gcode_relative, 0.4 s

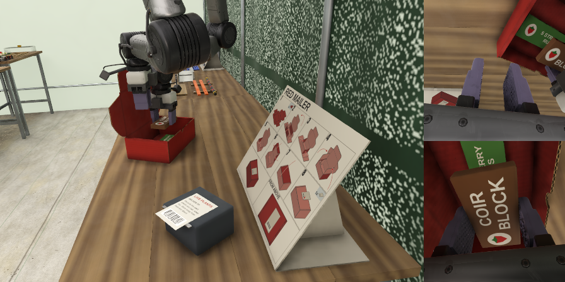R 150 -55 907, 0 0 -100, -100 -8 0, 56. L 118 104 1017, 0 0 -100, 33 -94 0, 28. Base. Camera -436 884 1277, 36 -85 -39, -93 -38 -4

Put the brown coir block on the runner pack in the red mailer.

T1 G91 G1 X4.7 Y-0.2 Z-58.6 A0.0 B0.0 C-0.5 S52.7
